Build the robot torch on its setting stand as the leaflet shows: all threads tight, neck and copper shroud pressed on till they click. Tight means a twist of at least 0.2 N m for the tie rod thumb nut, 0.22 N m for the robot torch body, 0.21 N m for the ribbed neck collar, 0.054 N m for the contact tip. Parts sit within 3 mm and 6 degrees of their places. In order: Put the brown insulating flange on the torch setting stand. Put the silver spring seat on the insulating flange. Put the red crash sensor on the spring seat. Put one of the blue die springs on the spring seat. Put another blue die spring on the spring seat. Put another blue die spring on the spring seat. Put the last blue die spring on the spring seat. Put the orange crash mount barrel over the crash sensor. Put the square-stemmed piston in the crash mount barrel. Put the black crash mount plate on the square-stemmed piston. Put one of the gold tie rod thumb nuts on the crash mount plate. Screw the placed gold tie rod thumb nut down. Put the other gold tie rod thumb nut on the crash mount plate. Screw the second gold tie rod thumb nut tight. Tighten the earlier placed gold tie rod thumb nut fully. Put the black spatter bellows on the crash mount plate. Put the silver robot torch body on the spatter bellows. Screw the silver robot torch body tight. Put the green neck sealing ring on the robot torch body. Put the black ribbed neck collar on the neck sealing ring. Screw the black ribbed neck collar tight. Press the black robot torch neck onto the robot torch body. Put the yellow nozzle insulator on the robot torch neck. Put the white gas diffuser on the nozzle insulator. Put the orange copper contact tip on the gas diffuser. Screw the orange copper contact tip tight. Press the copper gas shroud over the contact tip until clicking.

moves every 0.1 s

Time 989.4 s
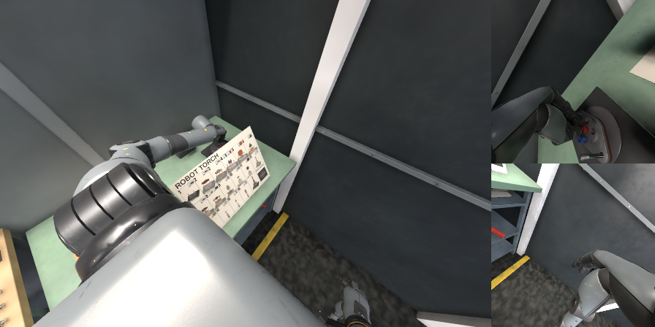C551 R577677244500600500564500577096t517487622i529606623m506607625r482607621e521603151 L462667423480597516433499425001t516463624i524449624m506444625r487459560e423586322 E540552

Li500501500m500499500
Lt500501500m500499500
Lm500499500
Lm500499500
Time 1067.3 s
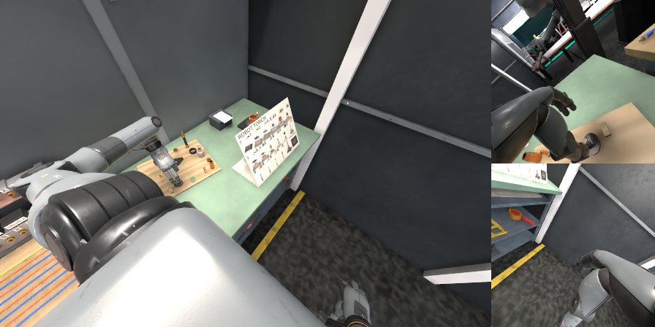C551 R577677244500600500564500577096t517487622i529606623m506607625r482607621e521603151 L413657357500600500426500567067t517495624i527412625m506412625r487460567e397577295 E540552

hold
L502508505t500499500i500501500m500501500
L504516509500501500500t500493500i499507500m500507500
L503517509t500488500i499512500m500512500
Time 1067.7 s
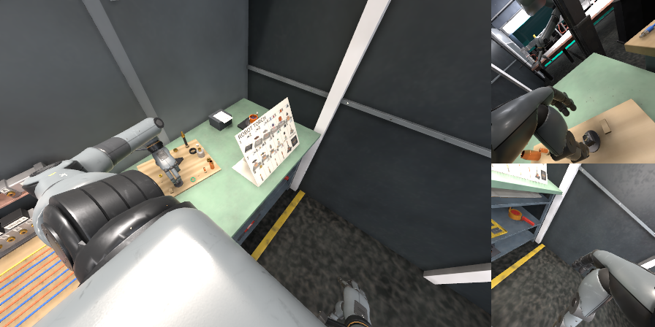C551 R577677244500600500564500577096t517487622i529606623m506607625r482607621e521603151 L413660359500600500427501568063t517493624i527414625m506414625r487460567e399580298 E540552

L502514506t500488500i499512500m500512500
L501509502t500490500i499511500m500511499
Lt500492500i500505500m500506499
Lt500498500i500503500m500504500
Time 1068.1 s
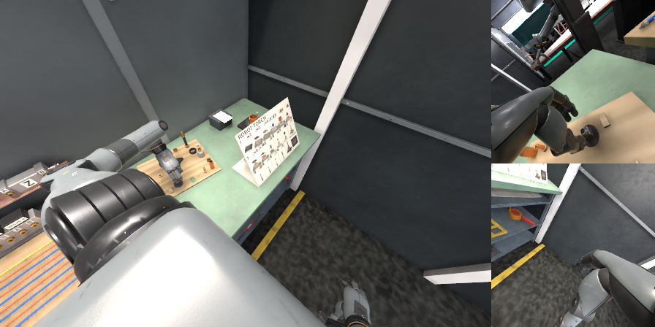C551 R577677244500600500564500577096t517487622i529606623m506607625r482607621e521603151 L414664360500600499427501568035t517480624i526428625m506428624r487460567e402582300 E540552

Lt500497500
Li500503500m500502500r500500499
Li500501500m500500499
Lm500499500
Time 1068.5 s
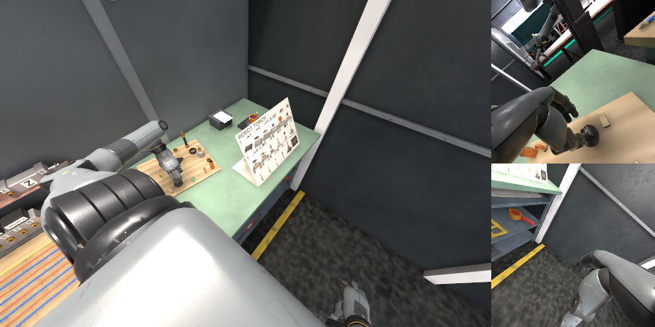C551 R577677244500600500564500577096t517487622i529606623m506607625r482607621e521603151 L414664360500600500427500568031t517477624i526430625m506429624r487460566e402582300 E540552

Li500499500m500499500
L500501499
L499509500
L499517501
L500519501
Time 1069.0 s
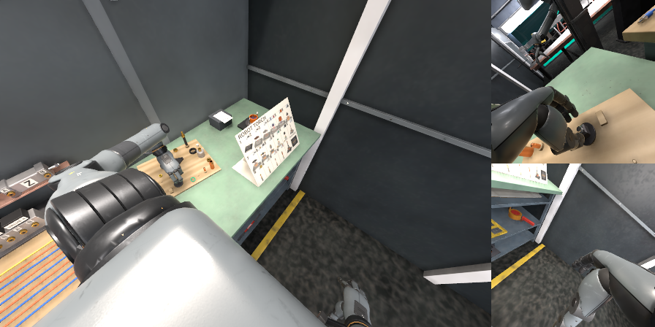C551 R577677244500600500564500577096t517487622i529606623m506607625r482607621e521603151 L413669360500600499427501568031t517477624i526429625m506429624r487460566e404584301 E540552

L500518500
L500515500
L500513500
L500510500
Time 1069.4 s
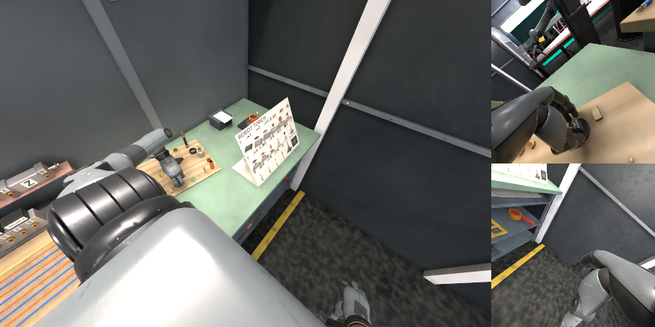C551 R577677244500600500564500577096t517487622i529606623m506607625r482607621e521603151 L413676360500600499427501568031t517477624i526429625m506429624r487460566e407588303 E540552

L500506500
L500503500
hold
hold
Lt500497500i500503500m500502500
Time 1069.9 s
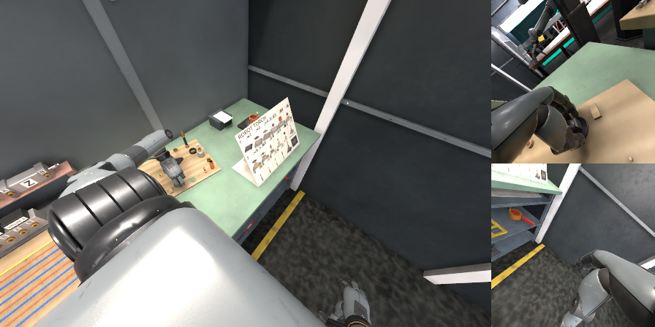C551 R577677244500600500564500577096t517487622i529606623m506607625r482607621e521603151 L413677360500600500427500568031t517477624i526429625m506429624r487460566e408588304 E540552

Lt500495500i500505500m500505500
L500500500t500495500i500505500
Lt500495500i499505500m500505500
Lt500495500i499505500m500505500
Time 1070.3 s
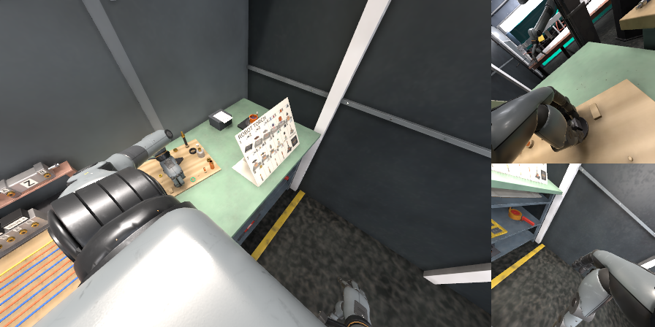C551 R577677244500600500564500577096t517487622i529606623m506607625r482607621e521603151 L413677360500600500427500568019t517471624i525435625m506435624r487460566e408588304 E540552

Lt500496500i499506500m500505500
Lt500499500i500502500m500501500
Lt501493498i500503499m500502499r500500499
Lt501486496i500506498m500504498r500500497
Lt502483495i499508497m500506497
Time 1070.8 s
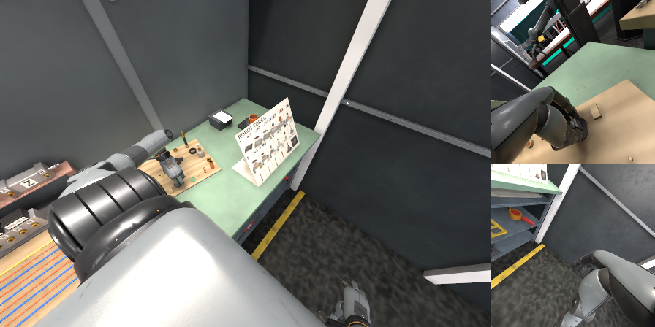C551 R577677244500600500564500577096t517487622i529606623m506607625r482607621e521603151 L413677360500600500427500568016t517469624i525437625m506437625r487460564e408588304 E540552

Lt502485495r500500497
Lt502484495i499509497m500508497r500500497
Lr500500497
Lr500500497
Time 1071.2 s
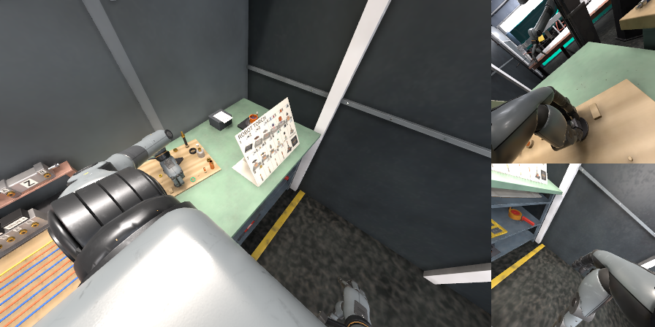C551 R577677244500600500564500577096t517487622i529606623m506607625r482607621e521603151 L413677360500600500427500568015t517469623i525437625m506437624r487460561e408588304 E540552

hold
Lr500499497
L500496500
L501491501
L504482507500499500500r500499499
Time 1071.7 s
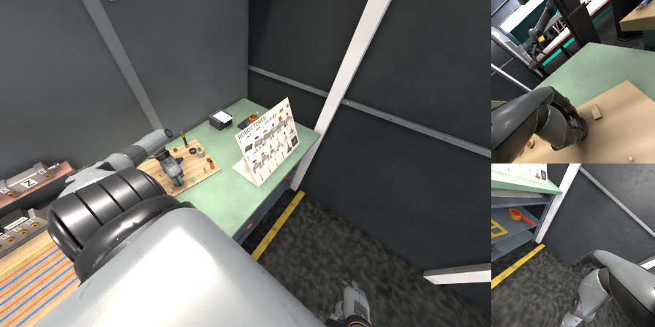C551 R577677244500600500564500577096t517487622i529606623m506607625r482607621e521603151 L414675361500600500427500568015t517469623i525437625m506437624r487459557e407588303 E540552

L508473514
L512466522500498500500
L516463527500497500500
L517464528
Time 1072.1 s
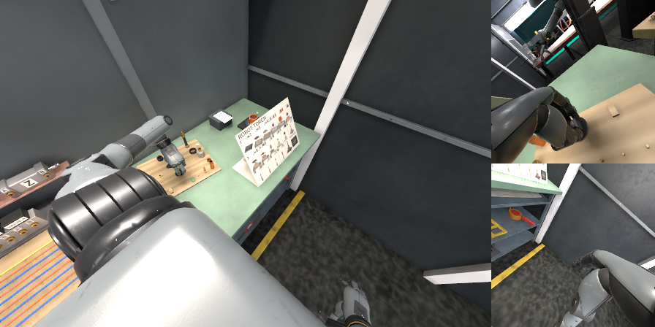C551 R577677244500600500564500577096t517487622i529606623m506607625r482607621e521603151 L418662369500600500425500566015t517469623i525437625m506437624r487458557e407583307 E540552

L515468526500498500500
L511475520500498500500
L507483514
L504491507
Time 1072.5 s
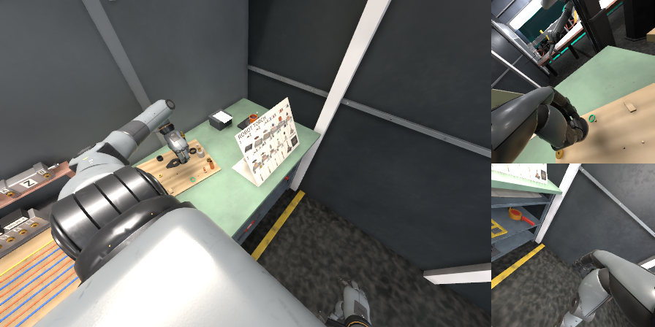C551 R577677244500600500564500577096t517487622i529606623m506607625r482607621e521603151 L423651378500600500423500564015t517469623i525437625m506437624r487458557e410580313 E540552

hold
L500500499
hold
hold
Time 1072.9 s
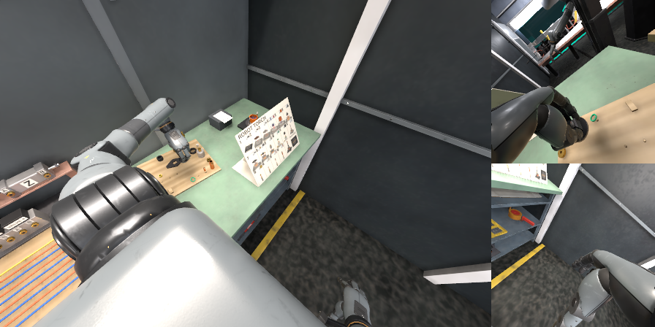C551 R577677244500600500564500577096t517487622i529606623m506607625r482607621e521603151 L424650379500600500423500564015t517469623i525437625m506437624r487458557e410580314 E540552

hold
B502500500
B507500500
B515500500
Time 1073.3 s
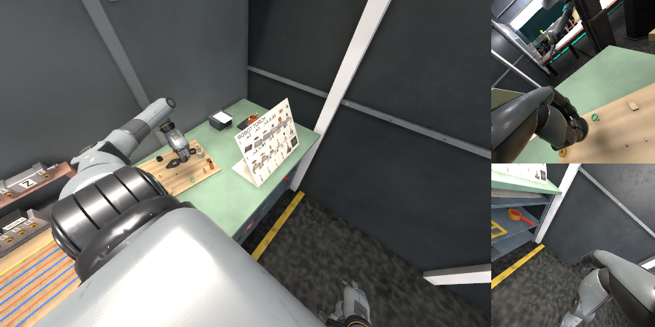C551 R577677244501600500564499577096t517487622i529606623m506607625r482607621e521603151 L424650379500600500423500564015t517469623i525437625m506437624r487458557e411580314 E540552

B523500499
B531500499
B538500499
B545500499
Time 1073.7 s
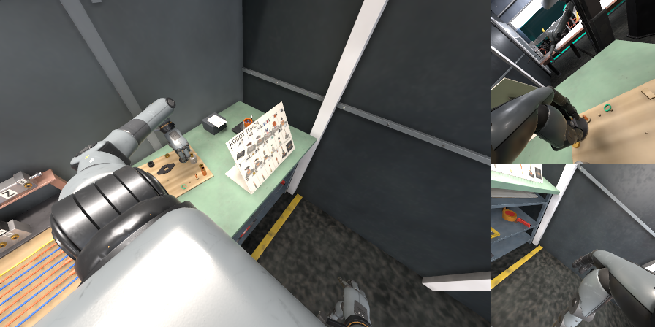C551 R577677244500600500564499577096t517487622i529606623m506607625r482607621e520603149 L424650379500600500423500564015t517469623i525437625m506437624r487458557e409580312 E540552

B551500499
B556500499
B560500498
B564500498
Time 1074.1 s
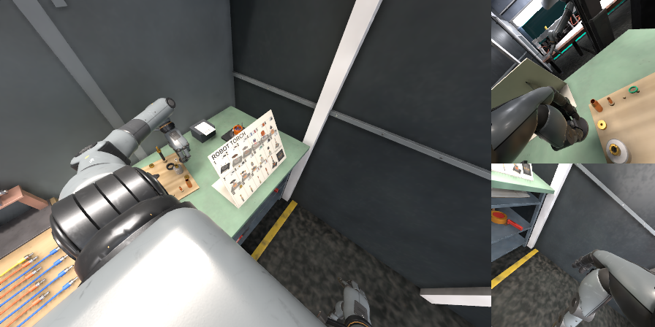C551 R577677244500600500564500577096t517487622i529606623m506607625r482607621e519603148 L424650379500600500423500564015t517469623i525437625m506437624r487458557e408580311 E540552

B567500498
B569500498
B570500498
B571500498
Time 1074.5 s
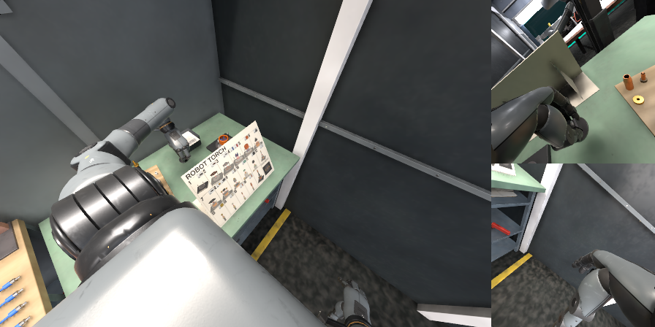C551 R577677244500600500564500577096t517487622i529606623m506607625r482607621e519603148 L424650379500600500423500564015t517469623i525437625m506437624r487458557e408580310 E540552

B570500499
B567500499
B565500499
B562500499
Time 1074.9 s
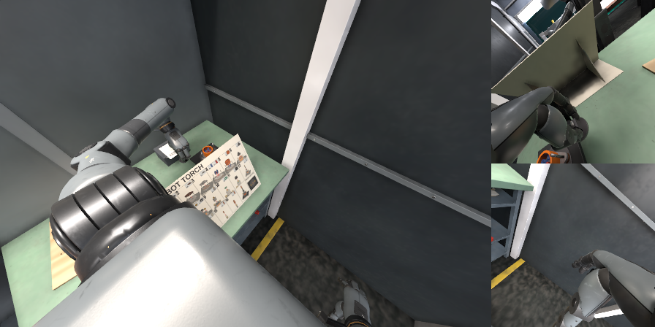C551 R577677244500600500564500577096t517487622i529606623m506607625r482607621e519603148 L424650379500600500423500564015t517469623i525437625m506437624r487458557e408580311 E540552

B557500499
B552500499
B546500499
B540500499
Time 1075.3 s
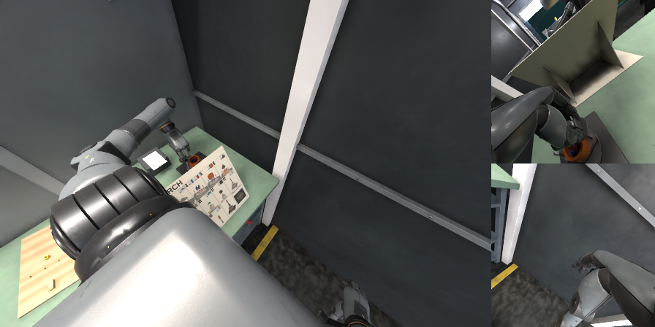C551 R577677244500600500564500577096t517487622i529606623m506607625r482607621e519603149 L424650379500600500423500564015t517469623i525437625m506437624r487458557e408580311 E540552

B533500499
B525500499
B517500500
B510500500
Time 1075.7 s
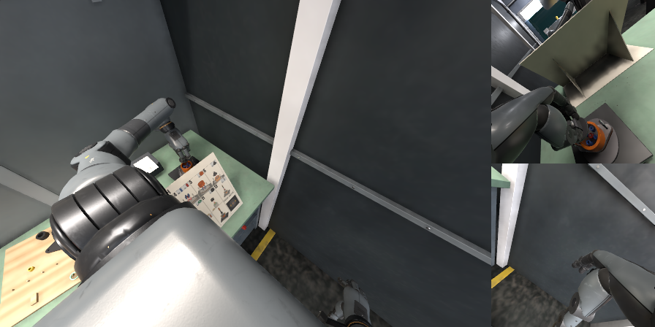C551 R577677243500600500564500577096t517487622i529606623m506607625r482607621e520603150 L424650379500600500423500564015t517469623i525437625m506437624r487458557e409580312 E540552

hold
hold
hold
hold
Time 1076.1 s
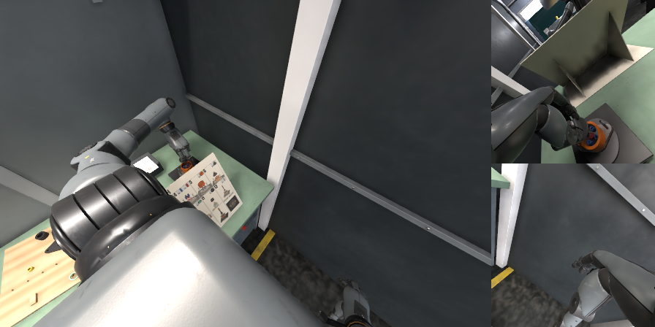C551 R577677244500600500564500577096t517487622i529606623m506607625r482607621e521603151 L424650379500600500423500564015t517469623i525437625m506437624r487458557e411580314 E540552

hold
L500508499
L499516497500499500500
L499518497
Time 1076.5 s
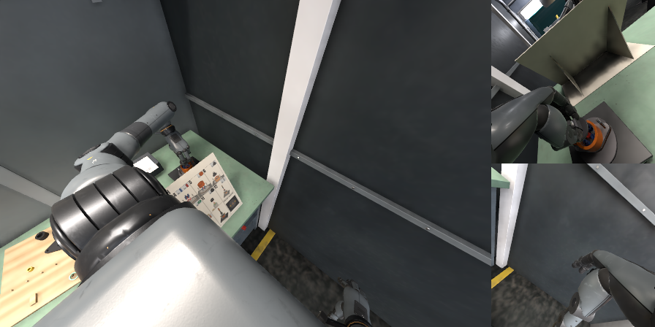C551 R577677244500600500564500577096t517487622i529606623m506607625r482607621e521603151 L423655378500600500423500564015t517469623i525437625m506437624r487458557e411582313 E540552

L500513499
L500507500
hold
hold
hold
